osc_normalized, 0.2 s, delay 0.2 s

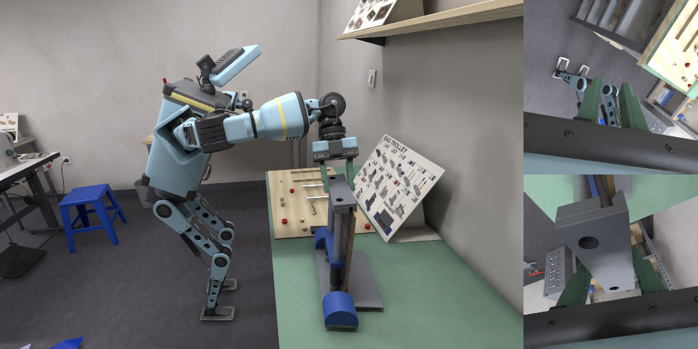R 524 -631 1081, 2 -51 -86, 99 -11 9, 51. L 292 457 934, 20 -55 -81, 29 -76 58, 23. Base. Camera 338 -1248 1403, -1 91 -40, 100 -2 -7

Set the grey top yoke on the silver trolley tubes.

[-0.003, 0.004, -0.017, -0.004, 0.010, -0.008, 0.26, 0.000, 0.000, 0.000, 0.000, 0.000, 0.000, 0.58, 0.000, 0.000, 0.000]
